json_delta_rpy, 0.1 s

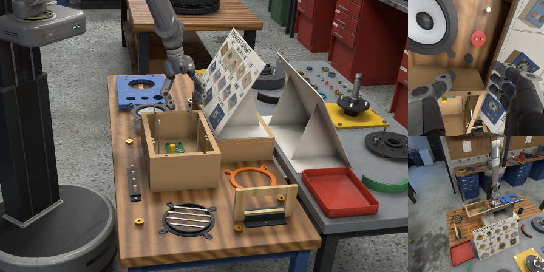R 600 196 942, 22 11 -97, 59 78 22, 77, tips 0 -58 176, 30 42 178, 0 43 178, -30 44 178. Base. Camera 1524 -1221 1694, -45 76 -47, 85 53 5

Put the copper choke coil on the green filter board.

{"arm": {"position": {"x": 0.3, "y": 0.0, "z": -17.7}, "grip": 0.38, "thumb": {"thumb_x": 0.0, "thumb_y": 2.1, "thumb_z": 0.0}, "index": {"index_x": 0.0, "index_y": -3.4, "index_z": 0.0}, "middle": {"middle_x": 0.0, "middle_y": -3.4, "middle_z": 0.0}, "ring": {"ring_x": 0.0, "ring_y": -3.7, "ring_z": 0.0}}}
